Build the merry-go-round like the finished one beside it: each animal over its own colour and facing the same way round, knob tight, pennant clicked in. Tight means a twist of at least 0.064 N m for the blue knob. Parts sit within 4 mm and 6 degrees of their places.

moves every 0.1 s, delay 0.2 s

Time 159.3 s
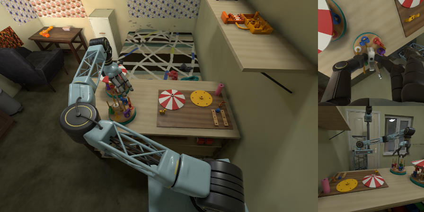C552 R425664417514598489574482435012t500481676i530597676m500517677r470597676e434604312

R477517496
R490520498500500502500
R497515499
R499508500
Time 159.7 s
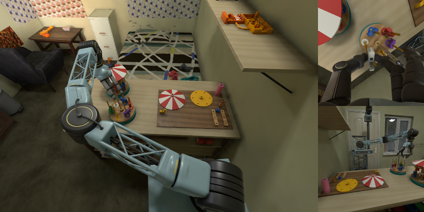C552 R414670415513598488572482433012t500481676i530597676m500517677r470597676e434607312

R501504500
R501502500
hold
R500500500
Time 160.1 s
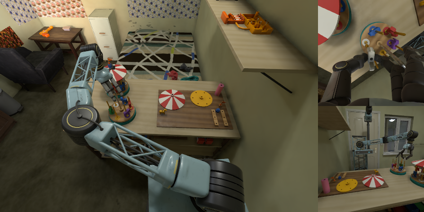C552 R414673415512599488572483433012t500481676i530597676m500517677r470597676e433608311

Rt500515494m500480492r500499500
hold
hold
Rr500499500
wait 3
R500501500
R500502502499501499500
R500504503
R501505502
